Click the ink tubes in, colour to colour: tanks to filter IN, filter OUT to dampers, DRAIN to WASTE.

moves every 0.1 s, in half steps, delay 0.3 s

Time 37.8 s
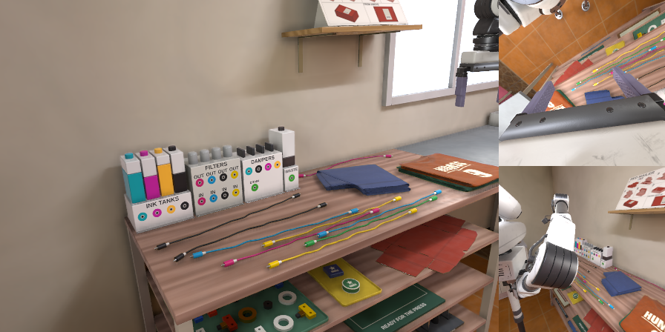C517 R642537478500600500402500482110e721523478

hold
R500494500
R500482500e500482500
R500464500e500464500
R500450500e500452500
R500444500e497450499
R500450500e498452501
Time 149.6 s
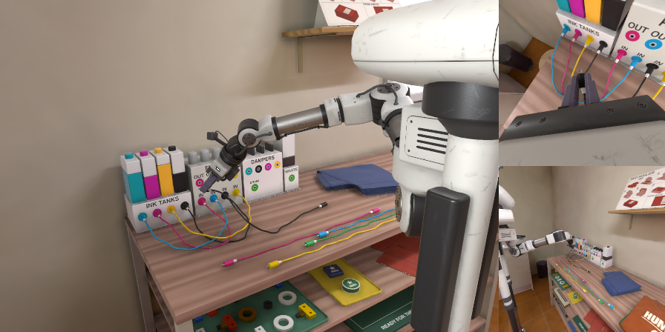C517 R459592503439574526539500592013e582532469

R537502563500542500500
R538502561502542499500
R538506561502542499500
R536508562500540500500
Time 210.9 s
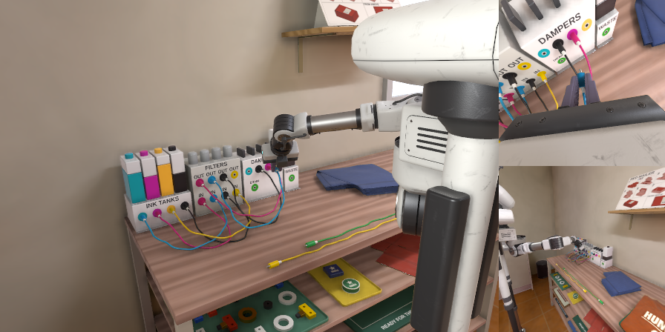C517 R511593540487575565598500520013e601541466

R450524534500474500500
R463528538500486500500
R475524536
R486514526
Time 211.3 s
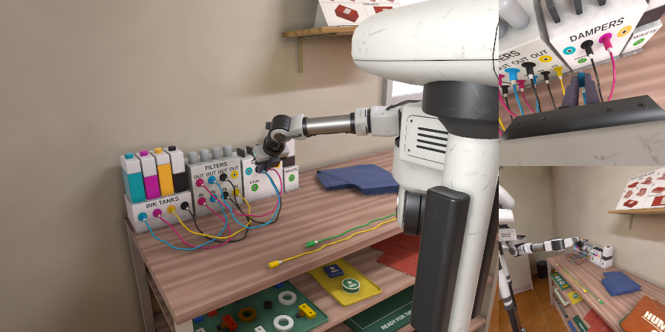C517 R500595544470575560590500544013e596546469

R492506513
R496500508
hold
R499500503
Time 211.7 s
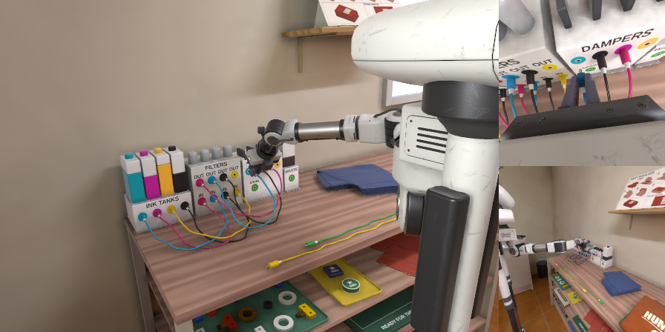C517 R494599551468574559588500548013e591549471

hold
hold
hold
R497498503499496498500
R494498508
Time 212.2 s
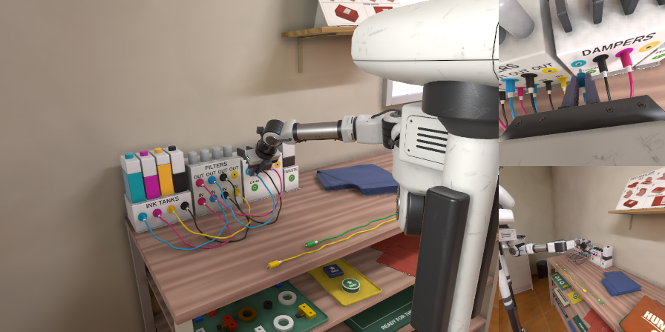C517 R494599552468574559588500547013e590549471

R491498511500496500500
R493500511
R495500510
R495500510
R494502513
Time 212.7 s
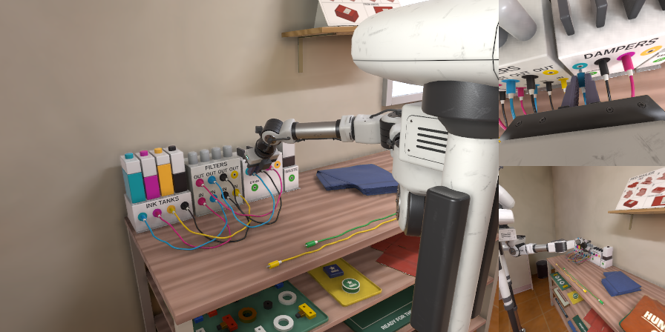C517 R493599553467575558587500550013e589550471

R491502516500500500500
R489502518
R487504524
R485504524
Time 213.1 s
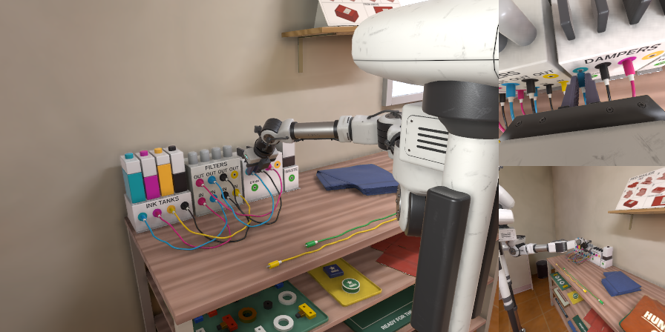C517 R492599555467575557587500550013e587550472

R487504524
hold
hold
R491504516
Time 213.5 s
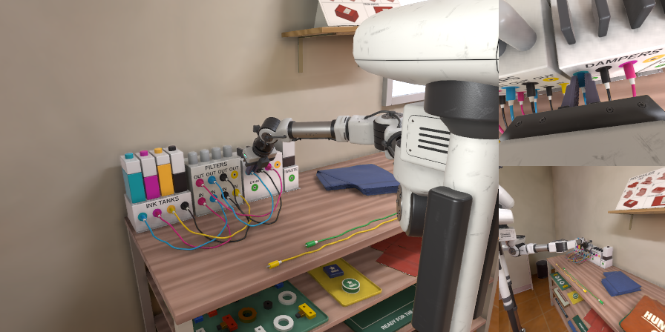C517 R492599556468576557587500549013e585551472

R496502508
R498502501
R502500495
hold
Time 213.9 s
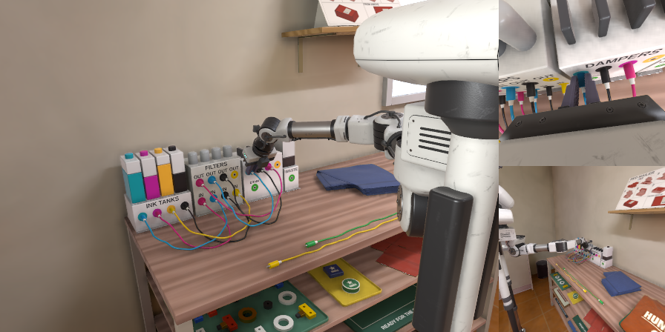C517 R492599556468576557587500549013e585550472

R502500495
hold
hold
R502500493497500499514
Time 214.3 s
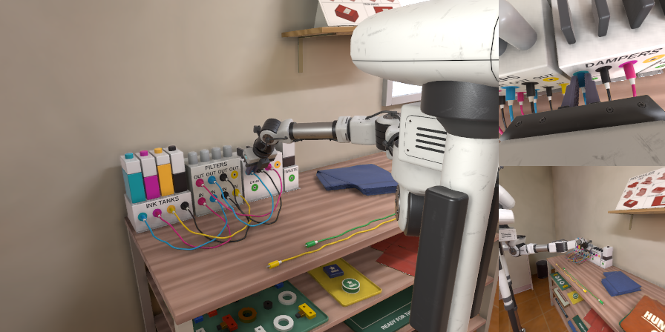C517 R492599556467574558587500550013e587550472

hold
hold
hold
R501500502500500500500
hold
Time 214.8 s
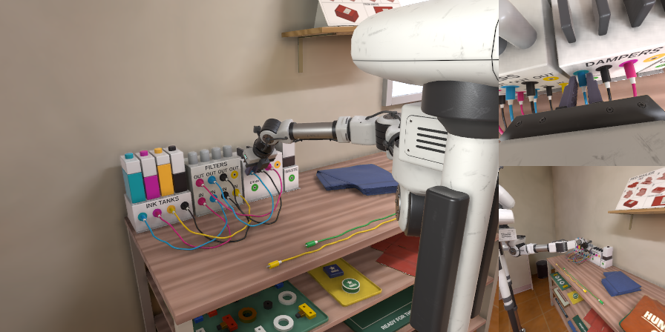C517 R492599555467575558587500550027e587550472

R502490495
R509472484
R514458468500494500500
R517456445500486500500
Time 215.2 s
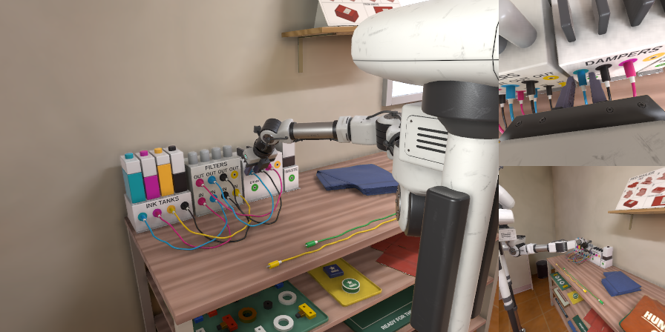C517 R492599555467575558587500550027e587550472

R520466430500476500500
R517484420500466500500
R514498419498460501500
R514504417498458501500
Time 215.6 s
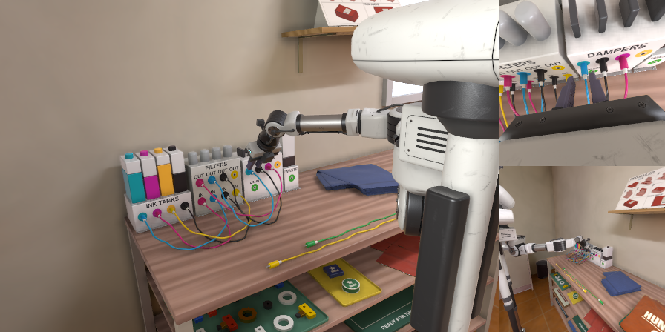C517 R495591545462575555582500557027e597545469

R513504415498460501500
R513502415500460500500
R513500415500458500500
R515500414498458501500
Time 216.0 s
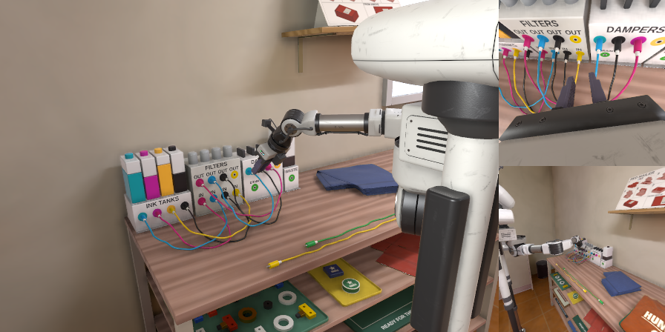C517 R499591528449575542563500577027e610547463

R515500414498458501500
R515500414498458501500
R515500414498458501500
R517502414498460501500
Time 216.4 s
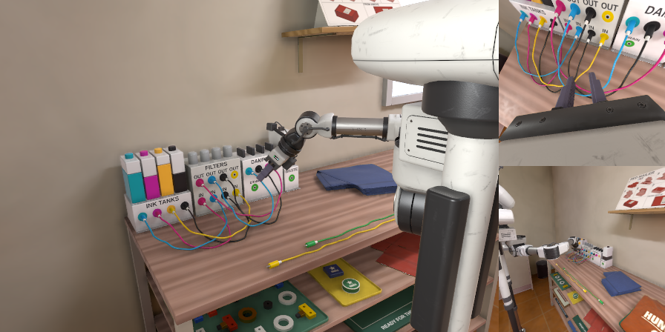C517 R502591511439575526539500592027e620552458

R517502414500460500500
R517504414500460500500
R517510414498458501500
R519518415498458501500
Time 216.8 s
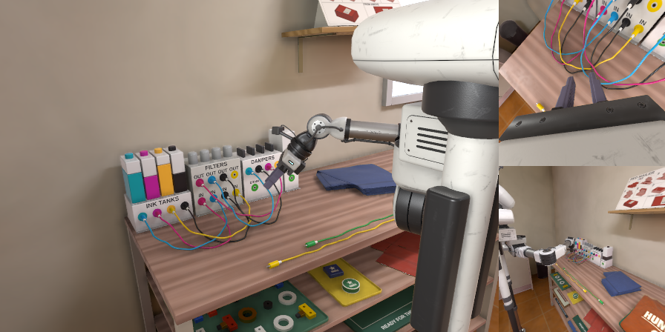C517 R505591493434574508512500599027e627558453

R519532415498460501500
R519544415500460500500
R517560416500460500500
R519572421499462498500
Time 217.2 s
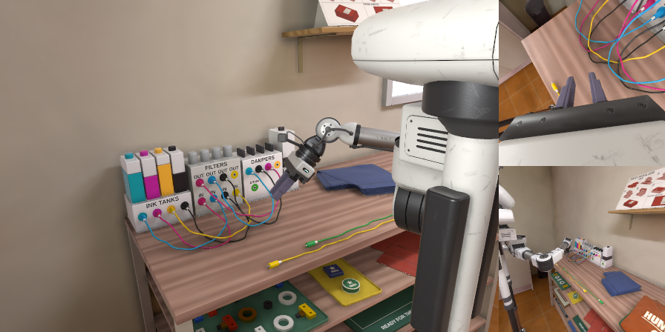C517 R509594476434574489483500599027e631565449

R516574431497468499500
R513562447498474501500
R509542465500482500500
R506524481
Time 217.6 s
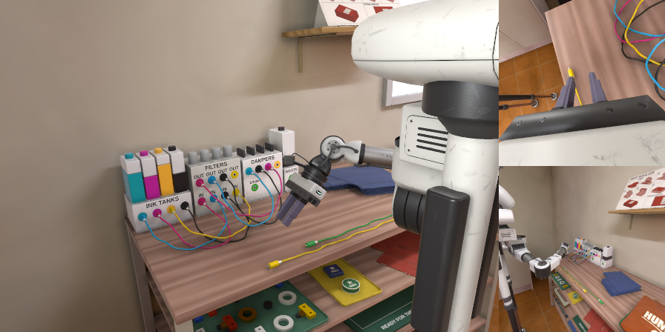C517 R513608460439574472459500591027e633575445

R504512492499496498500
R501504497
R499502498
hold
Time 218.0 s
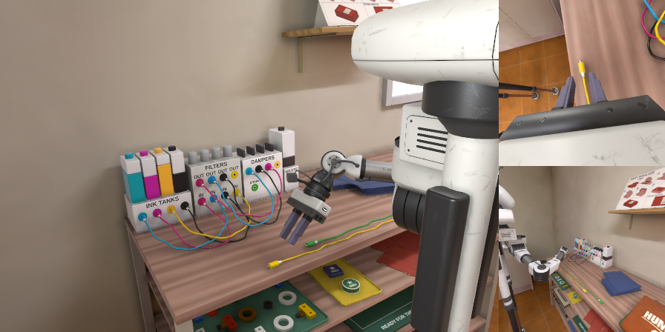C517 R514614455442574467451500587027e633579444

hold
hold
R489512493
R476524485
R463538479500502500500
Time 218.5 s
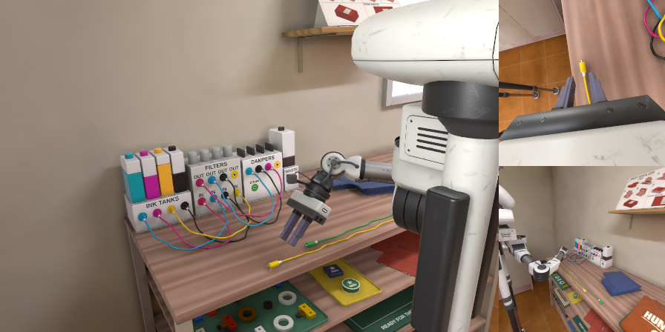C517 R514614455442574467451501587027e633579444

R459542478
R468542481
R479538488
R490528495
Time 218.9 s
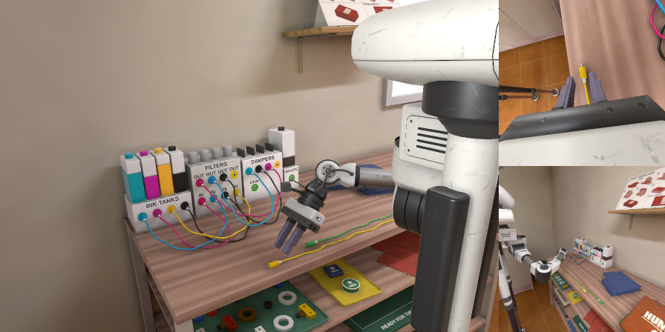C517 R508621451442574467452501588027e629582447

R495518498
hold
hold
hold
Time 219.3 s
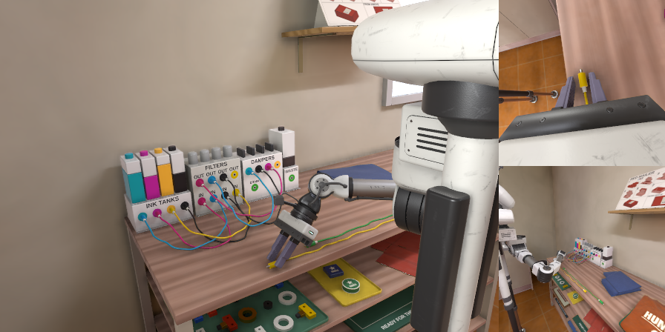C517 R505627449442574467452501587027e627585448

R500500500503500501473
hold
R500500500500500500500
hold
hold
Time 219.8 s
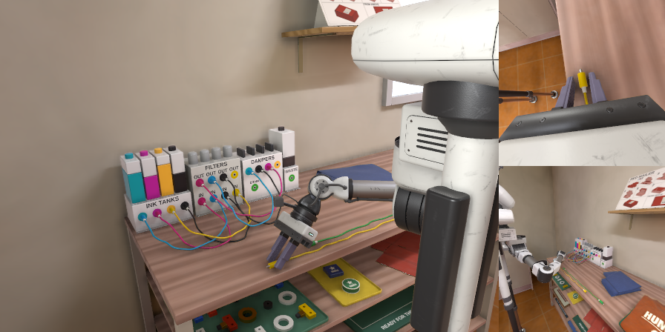C517 R505627449441574468452500588027e627585448

hold
hold
hold
R497482510500506500500
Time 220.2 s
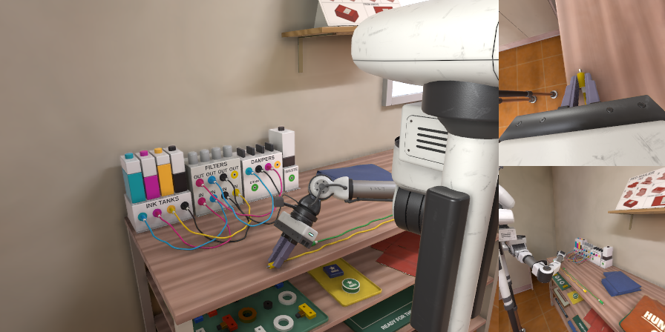C517 R505627449441574468452500588013e627585448

R495460521500512500500
R491438535500518500500
R488426544500522500500
R487414553500528500500
R485410560500530500500
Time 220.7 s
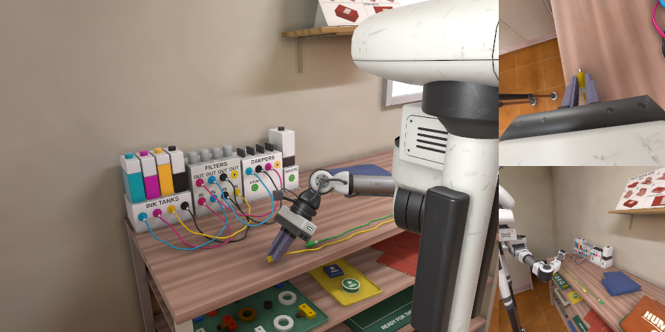C517 R504620453439574472458500591013e627581449

R482412565501534502500
R481422572501536502500
R481438574500538500500
R482456576500540500500
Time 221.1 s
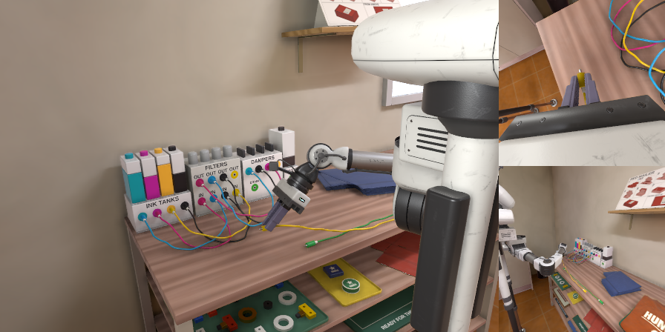C517 R501603465435575485478500597013e626570453

R482474576500540500500
R483486578503540501500
R484496577502540499500
R484500577500540500500
